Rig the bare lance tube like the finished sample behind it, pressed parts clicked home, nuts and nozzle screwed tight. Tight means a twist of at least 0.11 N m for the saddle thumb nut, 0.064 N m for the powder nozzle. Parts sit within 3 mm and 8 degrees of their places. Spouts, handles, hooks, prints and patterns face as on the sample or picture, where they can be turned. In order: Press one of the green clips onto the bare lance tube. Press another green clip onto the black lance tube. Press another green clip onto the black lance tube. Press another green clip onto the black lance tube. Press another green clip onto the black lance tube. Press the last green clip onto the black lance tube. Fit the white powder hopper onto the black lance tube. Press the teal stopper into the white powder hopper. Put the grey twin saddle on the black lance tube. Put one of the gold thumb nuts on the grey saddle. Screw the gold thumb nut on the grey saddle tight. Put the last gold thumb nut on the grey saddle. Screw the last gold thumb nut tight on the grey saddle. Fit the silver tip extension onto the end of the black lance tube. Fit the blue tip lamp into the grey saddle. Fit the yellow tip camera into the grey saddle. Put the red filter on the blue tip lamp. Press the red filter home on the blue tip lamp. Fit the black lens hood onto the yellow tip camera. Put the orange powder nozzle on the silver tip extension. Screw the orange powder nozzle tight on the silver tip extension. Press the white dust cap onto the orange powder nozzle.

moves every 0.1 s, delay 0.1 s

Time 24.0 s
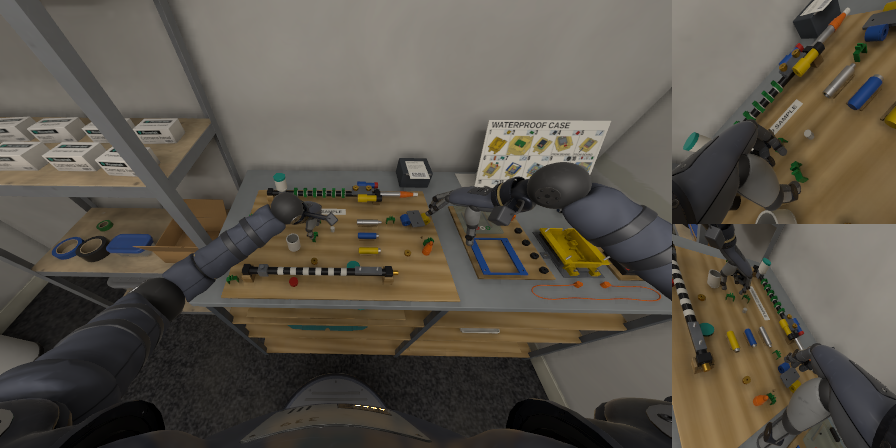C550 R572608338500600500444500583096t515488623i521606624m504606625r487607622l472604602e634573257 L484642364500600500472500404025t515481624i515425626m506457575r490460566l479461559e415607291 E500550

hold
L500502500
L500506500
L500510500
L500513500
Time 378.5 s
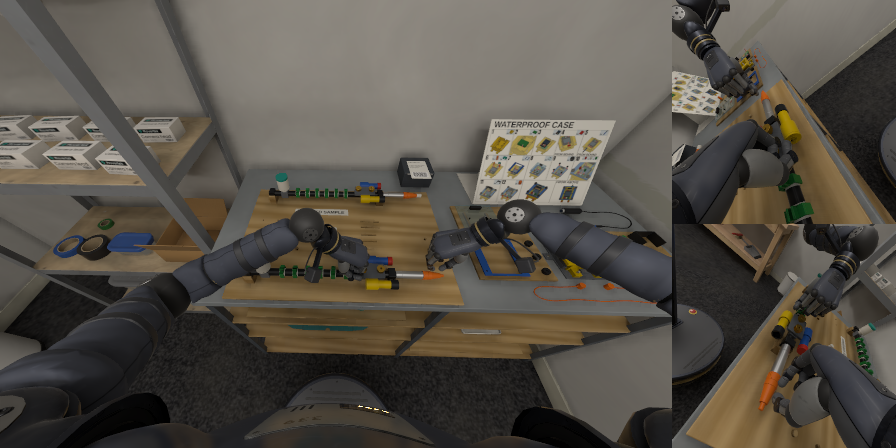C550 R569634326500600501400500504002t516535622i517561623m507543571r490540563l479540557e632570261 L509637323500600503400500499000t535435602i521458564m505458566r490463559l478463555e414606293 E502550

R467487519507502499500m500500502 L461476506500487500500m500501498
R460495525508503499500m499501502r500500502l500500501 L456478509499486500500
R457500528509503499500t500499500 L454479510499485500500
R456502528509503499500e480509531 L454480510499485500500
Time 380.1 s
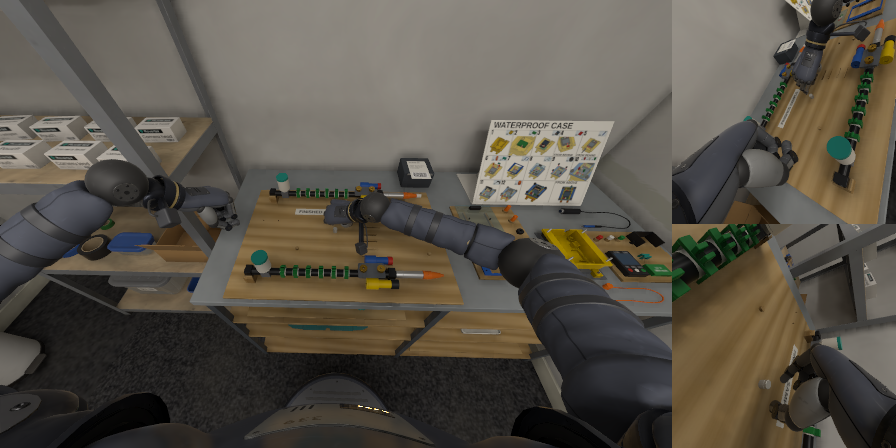C550 R502643370510588547402500520016t515526624i515569626m506544574r490540566l478539559e588589300 L432606338500600500436500423000t535435602i521458564m505459564r490463559l478463555e368573260 E502550

R497504502 L473496505500490500500
R501501501501500500500 L485499503500495501500
L494499501500498501500
L499500500
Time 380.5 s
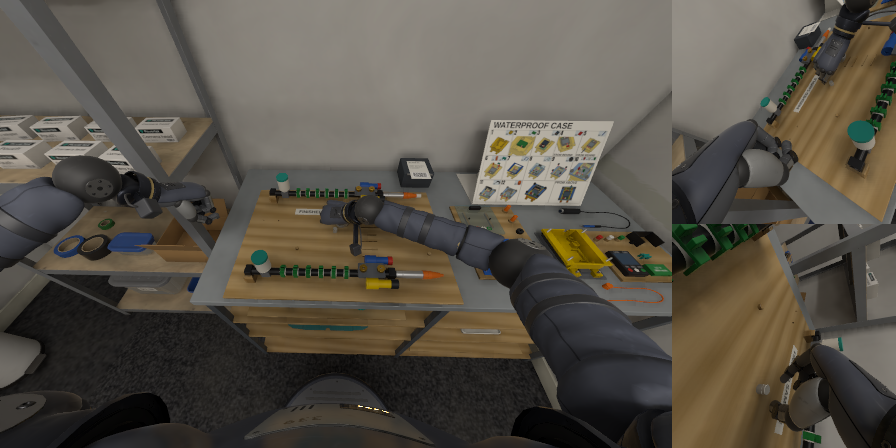C550 R501645372510587549402500521016t515526624i515569626m506544574r490540566l478539559e585591301 L421605341500600500447500415000t535435602i521458564m505459564r490463559l478463555e364566255 E502550

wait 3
R500500499
hold
R499499499
hold
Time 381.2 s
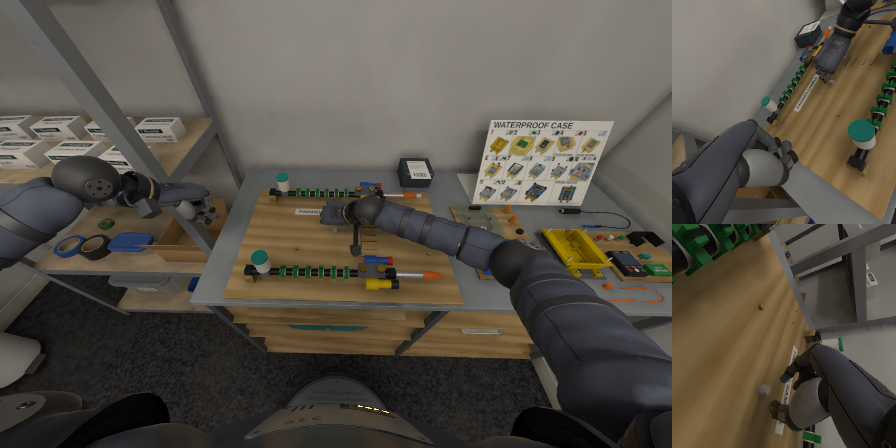C550 R501645371510587549402500521016t515526624i515569626m506544574r490540566l478539559e585591301 L421605340500600500447500415000t535435602i521458564m505459564r490463559l478463555e364566254 E502550

hold
hold
R501503500
R501507499
R500512499
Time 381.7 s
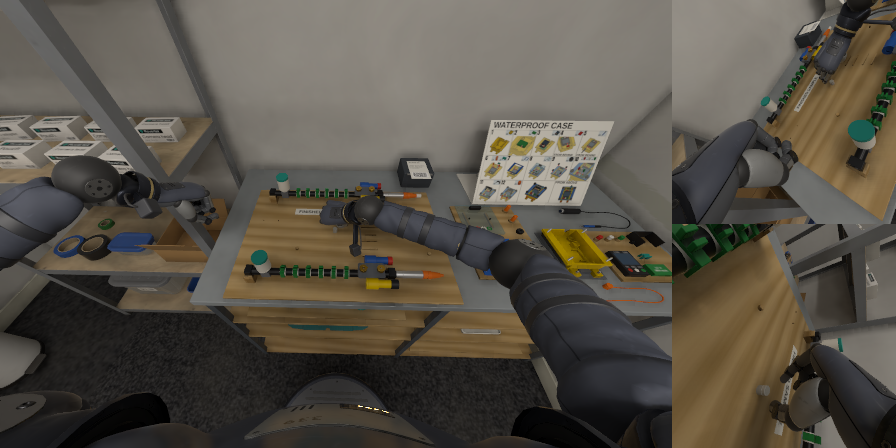C550 R501645371510587549402500521016t515526624i515569626m506544574r490540566l478539559e585591301 L421605341500600500447500415000t535435602i521458564m505459564r490463559l478463555e365566255 E502550

R499514499
R500512500
R501509500
hold
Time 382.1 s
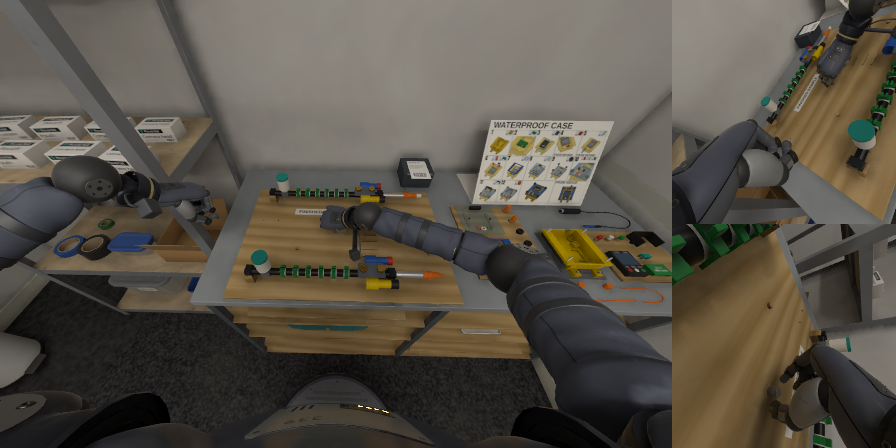C550 R500650371510587549402500521016t515526624i515569626m506544574r490540566l478539559e584594300 L421605341500600500447500415000t535435602i521458564m505459564r490463559l478463555e365566254 E502550

hold
R500500500
hold
Rt500503500i500495500 L500501500
Rt500504500i500494500 L501505498500504500500
R501501500i500494500 L501511496500509500500
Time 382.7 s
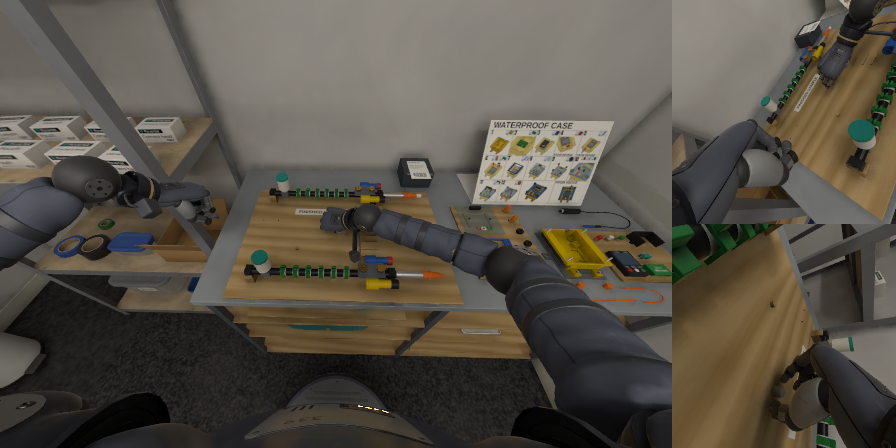C550 R500651371510587549402500521014t515527624i515567626m506544574r490540566l478539559e584594300 L421605340500600500446500416000t535435602i521458564m505459564r490463559l478463555e365566254 E502550

Rt500504501i501493500 L501521493500516500500
Ri501494500 L501531491500522500500
Rt500504500i501494500 L502539490500526500500
Rt500506500i501494500 L502544489500528500500
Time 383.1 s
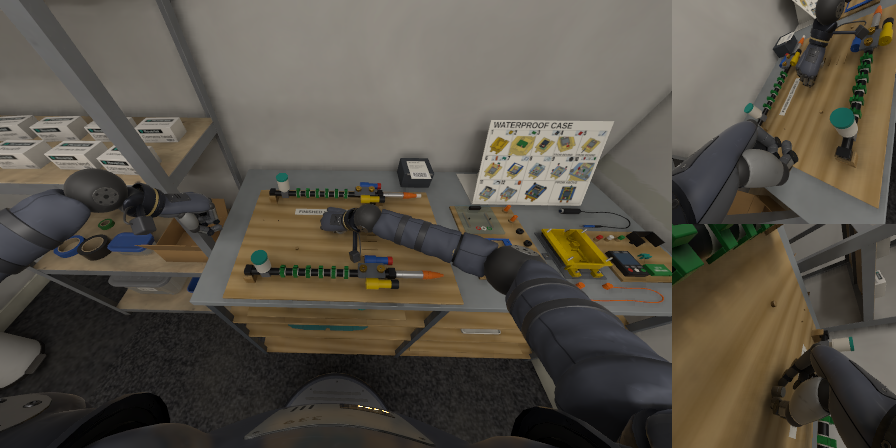C550 R501652371510587549402500521006t515531625i516559626m506544574r490540566l478539559e584594300 L422616337499600500426500433000t535435602i521458564m505459564r490463559l478463555e365569254 E502550

R500500500t500503499i500497499 L502545488500529500500e506520505
Rt501507498i501493497m500500499r500500499 L502546488500529500500
Rt501511496i502489495m501500497r500500497l501500498 L502546489500528500500
R500499500t501513496i502488496 L503545489500527500500
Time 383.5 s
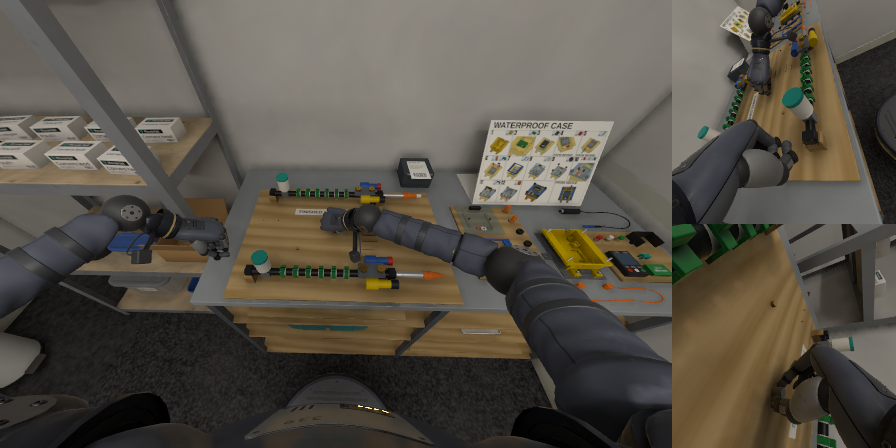C550 R501652371510587549402500521004t515532625i516558626m506544574r490540566l478539559e584594300 L423633333500600500406500465000t535435602i521458564m505459564r490463559l478463555e367576256 E502550

R500496500m500500497r500500497l501500497 L504539490501524500500
R501491500m500500497r500500497 L505531493501519500500
R505484497497503502500m500500497l501500498 L507520496500511500500
R510478495494506505500m500500497r500500497l500500498 L509510498
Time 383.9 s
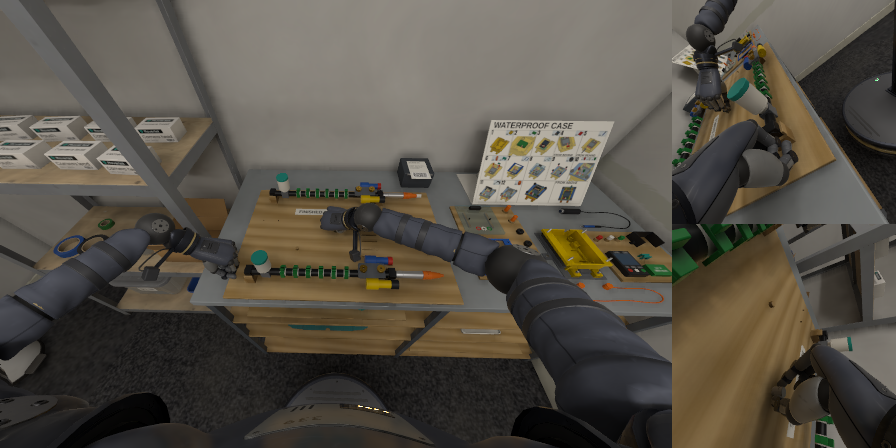C550 R501650371510587549402500521003t515533624i516557626m506544571r490540563l479540556e584593300 L424650329500600500400500499000t535435602i521458564m505459564r490463559l478463555e373587260 E502550

R519477491491509508500 L507505499500501501500
R528479487487513511500m500500497r500500497l500500498 L505502499
R534483484484516513500 L503500500
R537487483483517514500m500500497r500501497l500501498
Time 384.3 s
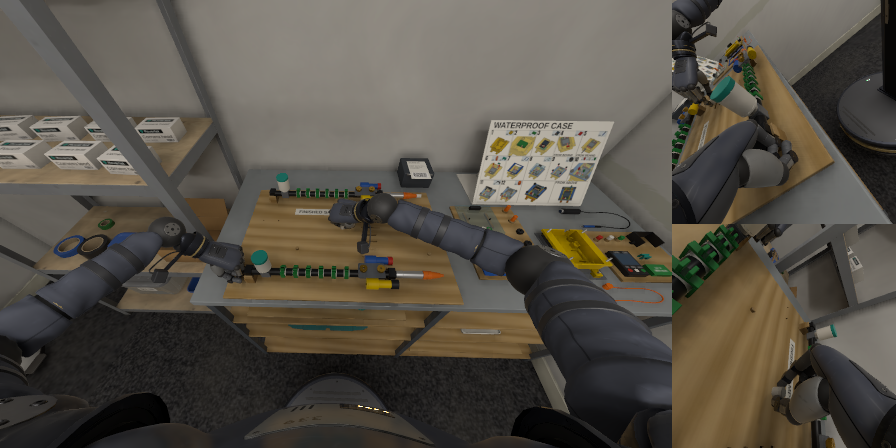C550 R510640366504594533408491538003t515533624i516557626m506544567r490540559l479540554e597591295 L427654328500600500400500503000t535435602i521458564m505459564r490463559l478463555e375590261 E502550

R538491482483517514500
R539493481483516514500m500500497l500501498 Lm501500500
R539494481483516514500
R540496481483517514500m500501498r500502499l500501499e532491471
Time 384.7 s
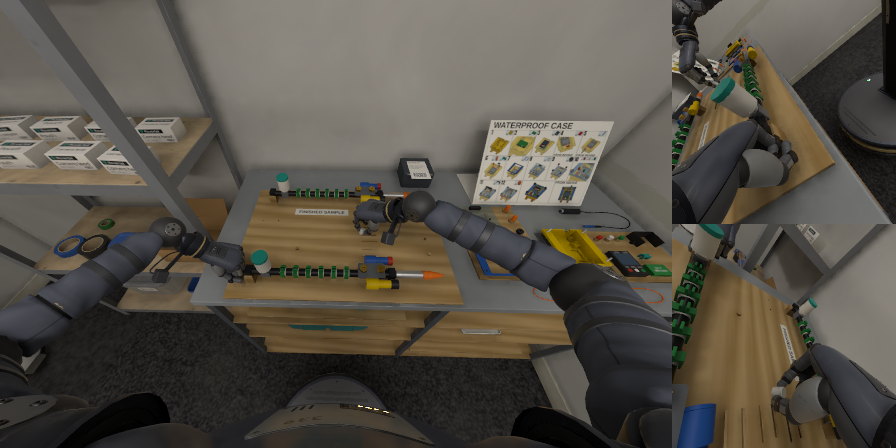C550 R524636358491599512421486559003t515533624i516557626m506544564r490540557l478541552e608590286 L427654328500600500400500503000t535435602i521458564m505460564r490463559l478463555e375590261 E502550

R540498481483517514500
R540499481484517515500
R540501480484516515500
R541503480483516514500
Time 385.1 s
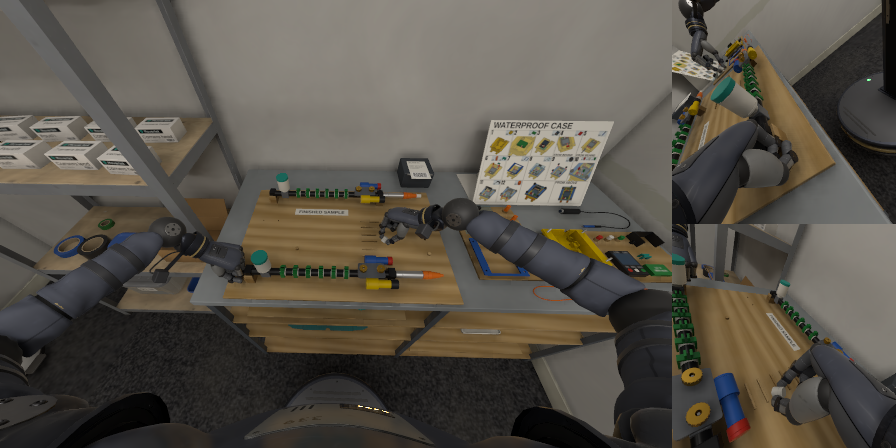C550 R540635348470595493442488581003t515533624i516557626m506545563r490542556l478542551e621586273 L427654328500600500400500503000t535435602i521458564m506460564r490463559l478463555e375590261 E502550

R540504480483517514500
R540505480484517515500 Lm499501501
R540506479484517515500
R540508479483517515500
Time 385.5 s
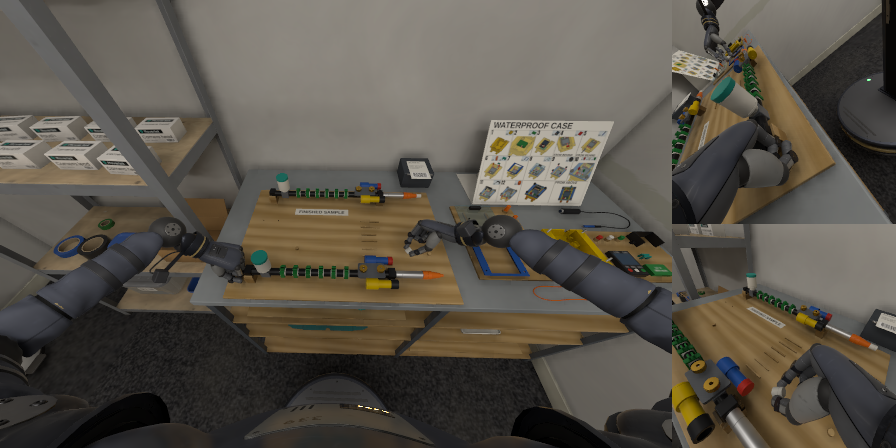C550 R557636339446582482466499594003t515533624i516557626m506545562r490542556l478542551e630581257 L427654328500600500400500503000t535435602i521458564m506460564r490463559l478463555e375590261 E502550

R538510479483516515500
R537512480484516514500 Lm500499500
R535515481485516514500
R532516482486515513500
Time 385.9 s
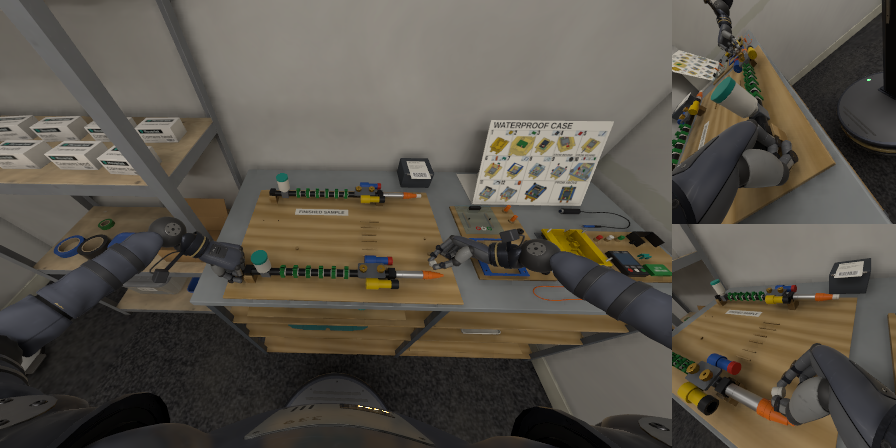C550 R573639330425563480489518598003t515533624i516557626m506545562r490542556l478542551e635576245 L427654328500600500400500503000t535435602i521458564m505461564r490463559l478463555e375590261 E502550

R523514487489512510500
R514510492493508507500
R506505496
hold
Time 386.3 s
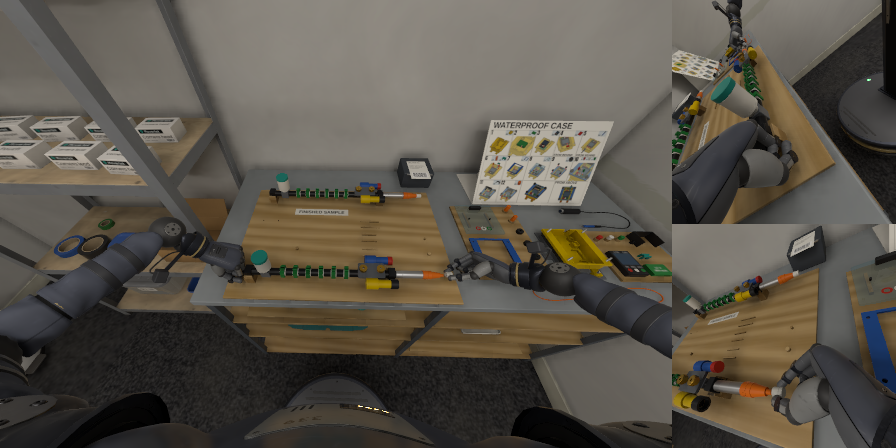C550 R583645324413547486503533594003t515533624i516557626m506545562r490542556l478542551e636575240 L427654328500600500400500503000t535435602i521458564m505460564r490463559l478463555e375590261 E502550

Rt502511497i502488495r499501499 Lm501499500
R499500500499500500500
hold
R500500500500500500500
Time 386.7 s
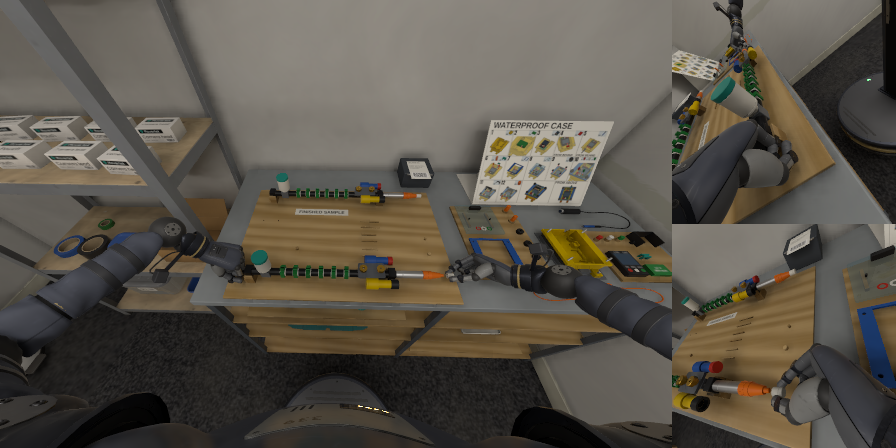C550 R583645324413547486503534594003t515533624i516557625m506545562r490543556l478542551e636575240 L427654328500600500400500503000t535435602i521458564m506459564r490463559l478463555e375590261 E502550

hold
hold
R499501500500501501500 Lm499500500
R497501500500502501500
R494501500500502501500 Lm499501501
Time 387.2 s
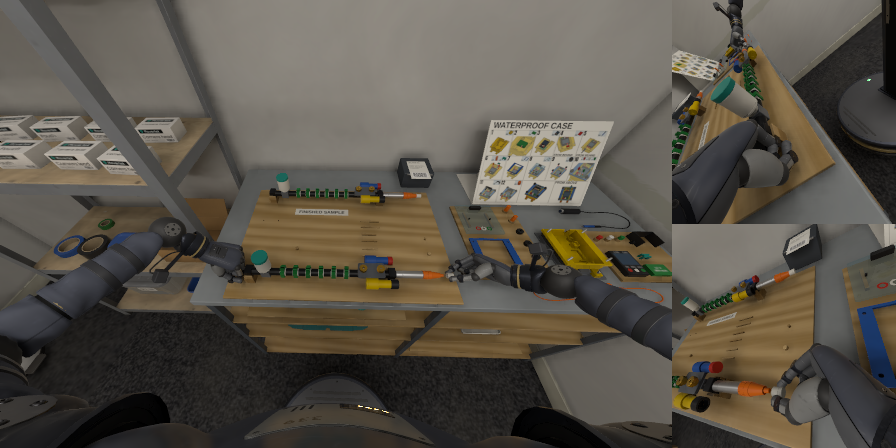C550 R583645324413547487504534594003t516533624i516557625m506545562r490543556l478542551e636575240 L427654328500600500400500503000t535435602i521458564m506459564r490463559l478463555e375590261 E502550

R492501500500502502500e500499501
R492501500500502501500
R494500500
R497500500 Lm501500500
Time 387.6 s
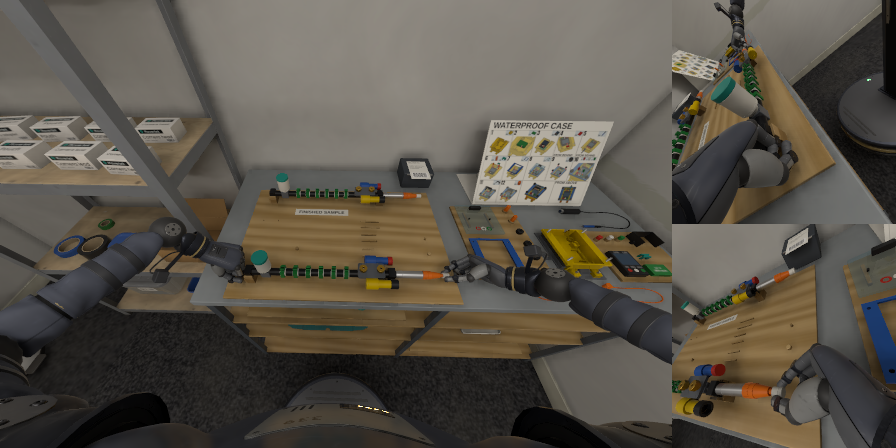C550 R580645324411545489506534594003t516533624i516557625m506545562r490543556l478542551e636575240 L427654328500600500400500503000t535435602i521458564m505460564r490463559l478463555e375590261 E502550

hold
hold
R500500500t501509497i501491497 Lm500499500
R499500500t500503499i500497499
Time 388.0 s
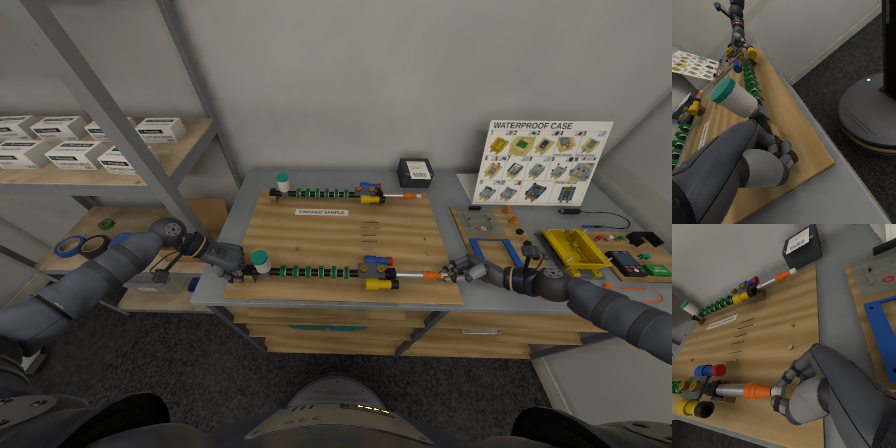C550 R579645324411545490506534594003t516533624i516557625m506545562r490543556l478542551e636575240 L427654328500600500400500503000t535435602i521458564m506460564r490463559l478463555e375590261 E502550

Rt500499500i500501500
Rt500498500i500502500
R501500500t500497500i500503500
R503499500500499500500t500496500i500504500
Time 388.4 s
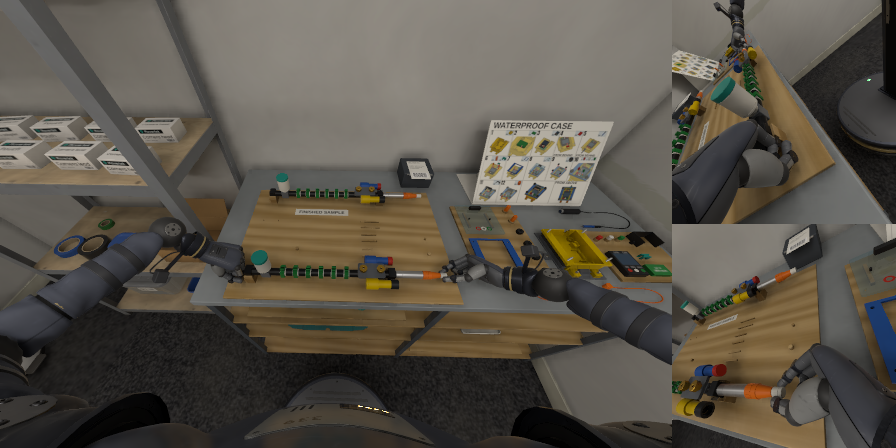C550 R579645324411545490506534594006t516531624i516559625m506545562r490543556l478542551e636575240 L427654328500600500400500503000t535435602i521458564m506460564r490463559l478463555e375590261 E502550

R507498499500498499500t500494500i499508500m500499505r500498504l501498504
R509498498500497498500t500497500m500499504r500499504l500499503
R508498495m500500506r500498507l501498506
R507497493500499499500m500500503
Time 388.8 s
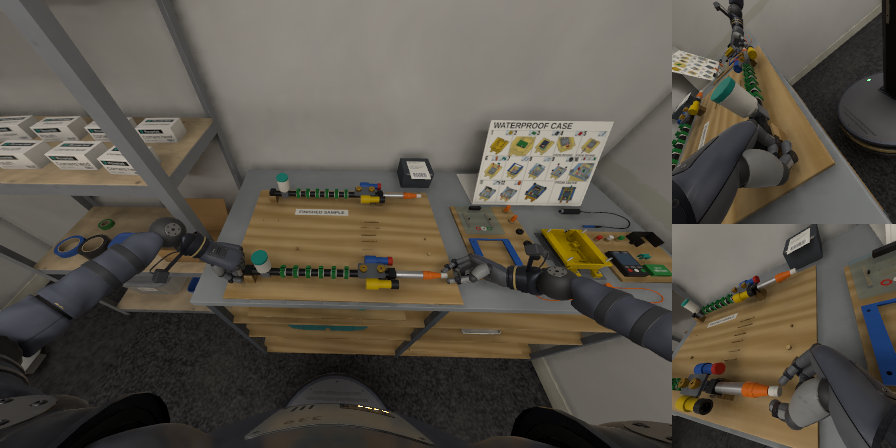C550 R582645324413547487504534594015t515526624i515566625m506544566r490542559l478540554e636573240 L427654328500600500400500503000t535435602i521458564m506460564r490463559l478463555e375590261 E502550

R505497492m500498505r500500504l500500503
R502497492m500499505r500500502l500500502
R500498493m500499504r500500502l500500502
R500498495
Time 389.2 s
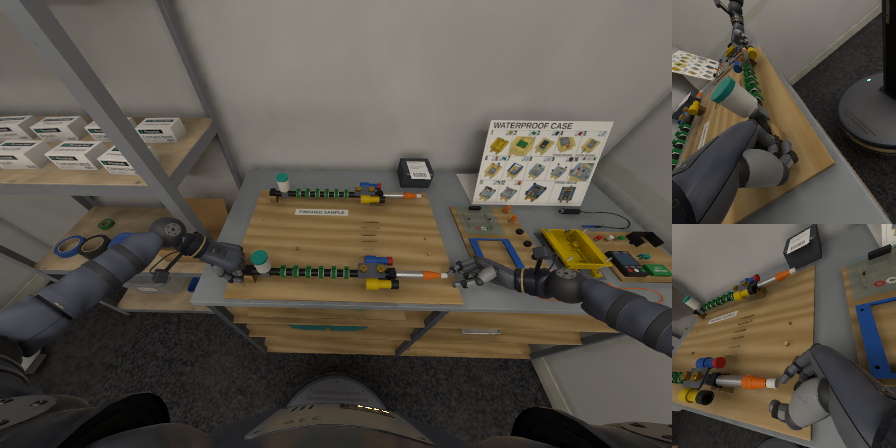C550 R583644320413547486504534594014t515526624i515567625m507543572r490541564l478540558e637570238 L427654328500600500400500503000t535435602i521458564m506460564r490463559l478463555e375590261 E502550

R500499497m500500502r500500502 Lm499500500
Rl501500501
Rr500499501
hold
hold
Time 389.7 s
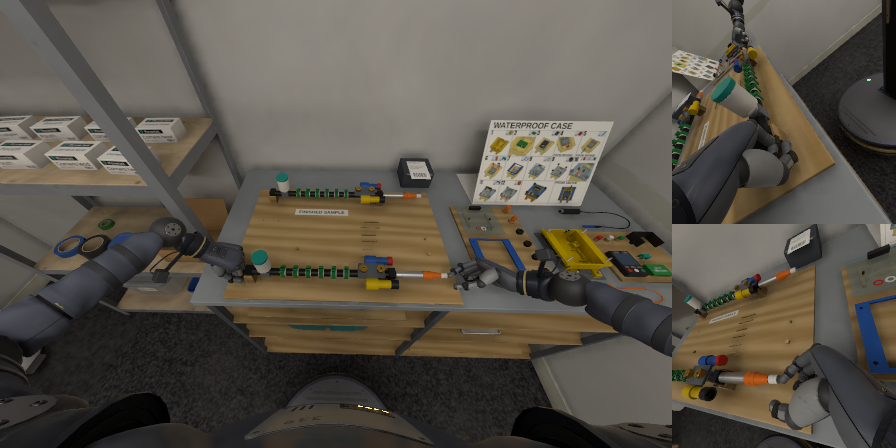C550 R583643319413547486504534594014t515526624i515567625m507543574r490540566l479539560e637569238 L427654328500600500400500503000t535435602i521458564m505460564r490463559l478463555e375590261 E502550

Lm501500500
R499499500 L501500499
R497499500
R496499500 L501500500m500500501
R495499499 L502500500
R493499499 L503500500
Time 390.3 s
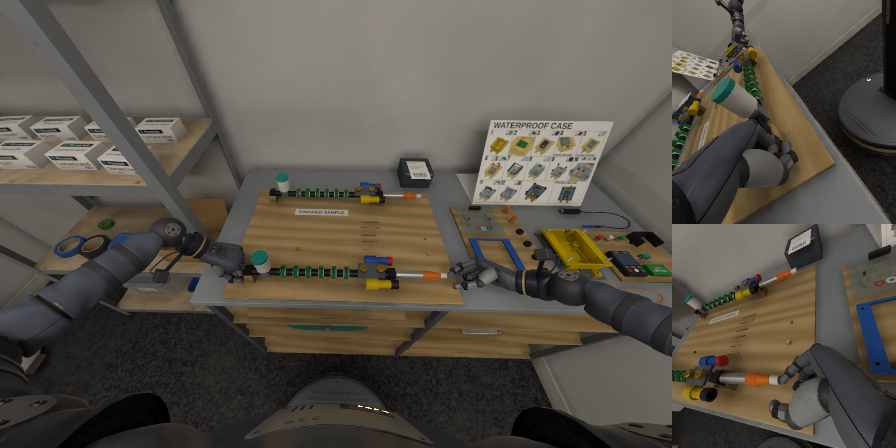C550 R582643319413548487504534594014t515526624i515567625m507543574r490540566l479539560e637569238 L427654328500600500400500503000t535435602i521458564m505460563r490463559l478463555e374590261 E502550

R491499499500499501500 L505500500
R489499498 L506500500m500499502
R487499498 L507500499
R486499497 L508500499
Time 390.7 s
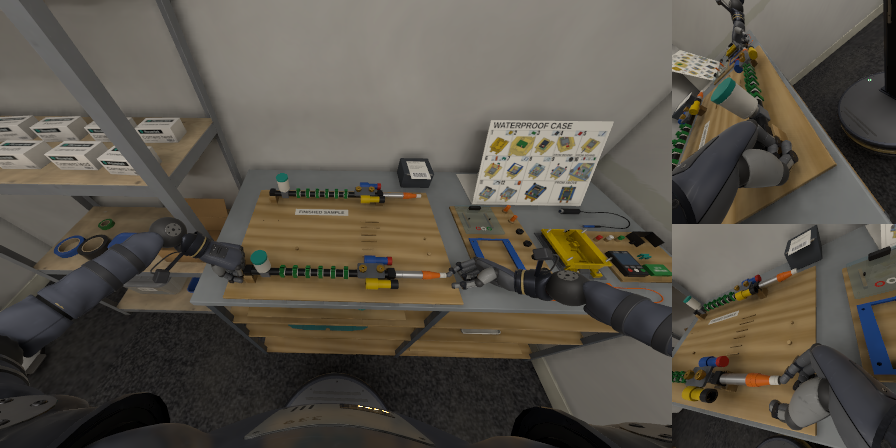C550 R582643320413548488505533594014t515526624i515567625m507543574r490540566l479539560e637569238 L428654328500600500400500502000t535435602i521458564m505461561r490463559l478463555e375590261 E502550

R485498497 L508500499m500498503
L508500499
hold
R485499498i501499501 Lm500497504
